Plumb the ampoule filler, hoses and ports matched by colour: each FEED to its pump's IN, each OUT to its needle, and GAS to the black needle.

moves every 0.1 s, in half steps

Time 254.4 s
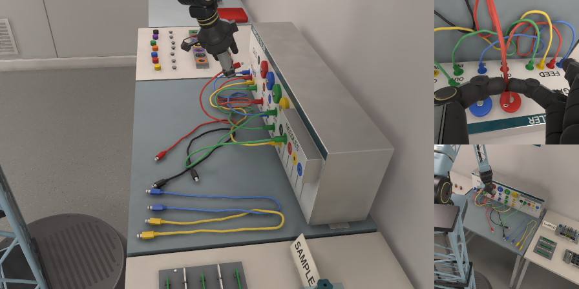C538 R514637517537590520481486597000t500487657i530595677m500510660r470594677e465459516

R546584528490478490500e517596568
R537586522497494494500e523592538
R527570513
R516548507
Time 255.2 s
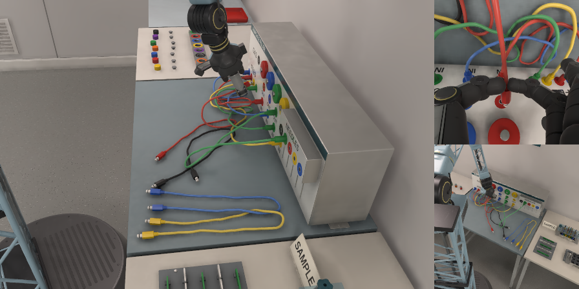C538 R521654521539590520475489596001t500487657i530592677m500511660r470592677e470481526

R496500501t500512494m500479487r500494502
R477496498t500510494i500498500m500481488r500499501
R456492494498502500500t500511494i500502499r500502499
R430492495498512502500i500505498r500504498
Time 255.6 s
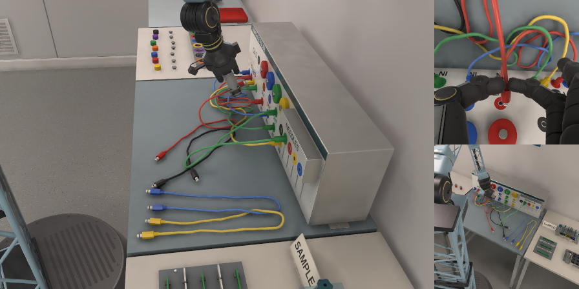C538 R515653520540590519477490597001t500486657i530589678m500511661r470590678e468480529

R410496499497526505500
R399504505495540505500t500512493i500504498m500478486r500503499
R400518511494552503500t500515491m500475483r500503499
R414546510492558501500t500517489m500472479
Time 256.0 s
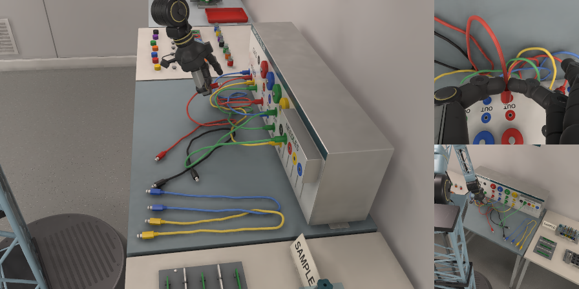C538 R494656521540591504509492599001t500486657i530594676m500511661r470594677e457480546

R436572508492556500500t500519487m500469476
R467586506493546497500t500521486m500466473
R488588502495534497500t500523484m500464469
R498570500498518498500
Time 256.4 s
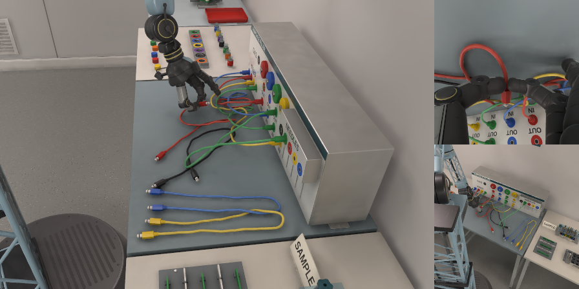C538 R487672522540591488538495592000t500487657i530594676m500511661r470594676e447499563

R500546500m500463469
R500526498
hold
hold
